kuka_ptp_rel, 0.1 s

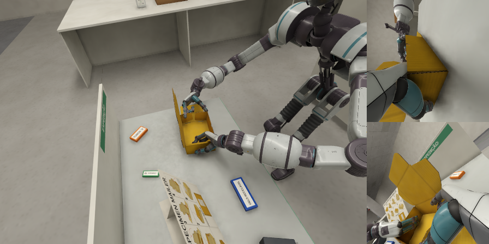R joints 48 40 -29 96 110 -31 15, 750 -110 83, -3 98 -19, 100 4 3, 80, tips 21 -8 152, 21 130 153, 9 54 93. L joints 88 48 -79 95 83 -22 -81, 836 110 30, 77 -12 -62, 16 99 1, 5, tips 21 -45 152, 30 -69 153, 6 -71 153. Torso joints 430. Base. Camera 1061 720 904, -19 -68 -71, -94 34 -8

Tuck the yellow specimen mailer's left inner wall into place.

R: PTP_REL {A1 0.07, A2 -0.07, A3 -0.01, A4 -0.15, A5 0.02, A6 -0.07, A7 -0.04}
R: GRIP(78.6)
L: PTP_REL {A1 -0.47, A2 -0.12, A3 -0.04, A4 -0.28, A5 -0.15, A6 0.90, A7 -0.87}
L: GRIP(0.0)
L: SET_thumb({thumb_x 1.0, thumb_y 1.4, thumb_z 0.4})
L: SET_middle({middle_x -0.5, middle_y -1.5, middle_z 0.8})
